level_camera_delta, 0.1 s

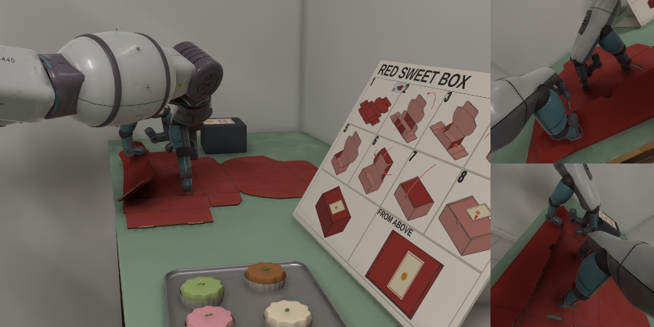R -124 298 1060, 2 100 -1, -11 1 99, 73, tips 20 -5 153, 19 121 155, 9 54 81. L -203 279 1158, 14 99 4, -96 15 -22, 25, tips 25 -27 131, 25 -90 135, 8 -55 93. Base. Camera 318, 0 25 97, 100 0 0

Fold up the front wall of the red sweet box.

R500513499500499501486t501505501i502497501m500501501 L505517503500500500501t499501502i500500500m500500500 B500500500
